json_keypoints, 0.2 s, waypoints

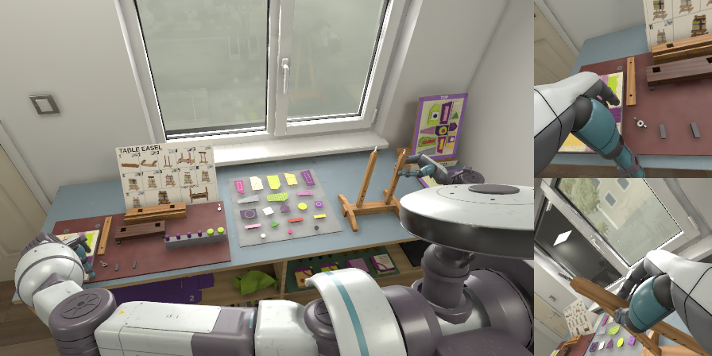R 721 -352 289, 9 98 -19, 99 -6 13, 14, tips 22 41 153, 31 75 154, 6 77 153. L 643 876 87, -5 -24 -97, -93 -35 14, 84, tips 22 14 152, 22 -128 153, 8 -55 93. Base. Camera -140 383 1112, 73 -16 -67, -19 -98 2
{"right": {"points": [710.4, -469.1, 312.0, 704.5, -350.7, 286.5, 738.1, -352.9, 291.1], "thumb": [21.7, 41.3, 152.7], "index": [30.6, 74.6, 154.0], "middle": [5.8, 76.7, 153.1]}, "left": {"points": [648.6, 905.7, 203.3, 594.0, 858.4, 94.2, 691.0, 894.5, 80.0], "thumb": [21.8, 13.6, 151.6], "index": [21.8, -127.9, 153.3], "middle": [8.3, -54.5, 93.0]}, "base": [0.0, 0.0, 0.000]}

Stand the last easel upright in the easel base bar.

{"right": {"points": [720.3, -476.1, 311.3, 720.2, -358.1, 287.6, 740.0, -359.3, 290.0], "thumb": [25.6, 71.2, 141.2], "index": [29.4, 52.8, 145.0], "middle": [6.6, 67.8, 149.6]}, "left": {"points": [649.5, 906.2, 202.4, 593.9, 858.8, 93.6, 692.0, 894.9, 78.9], "thumb": [21.8, 13.7, 151.6], "index": [21.6, -129.3, 152.5], "middle": [8.4, -55.2, 93.4]}, "base": [-0.1, -0.2, 0.000]}
